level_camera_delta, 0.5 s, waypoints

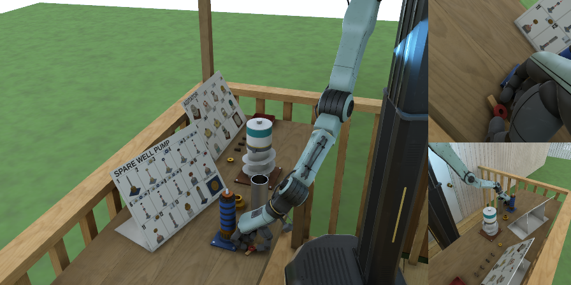R 80 987 1005, 0 100 0, -98 0 18, 15, tips 22 32 128, 23 80 130, 8 53 89, -13 49 79. Base. Camera 994, -2 50 87, 100 4 0

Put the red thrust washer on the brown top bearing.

R500499500500500500491t500506500i501491500m500500499r500500500 B500500500
